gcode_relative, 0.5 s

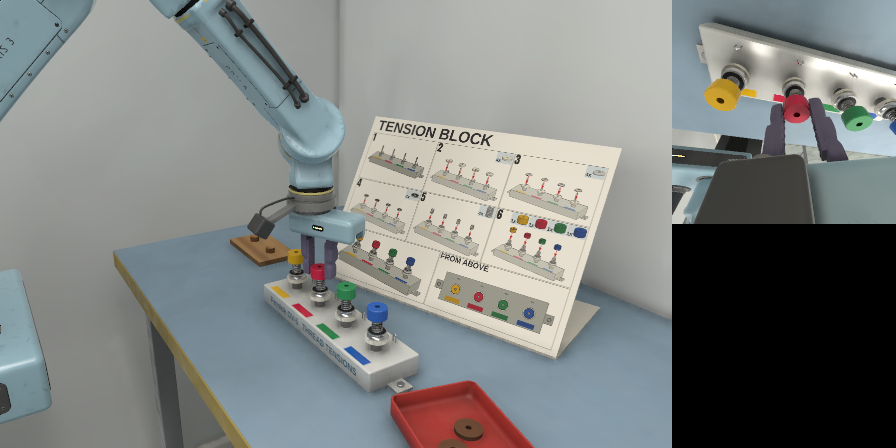R 542 -155 92, 1 0 -100, 43 -90 0, 25. Camera 161 -805 427, 51 79 -34, 84 -54 0

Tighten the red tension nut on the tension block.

G91 G1 X12.5 Y-2.7 Z-0.2 A-0.4 B0.4 C-62.7 S0.3
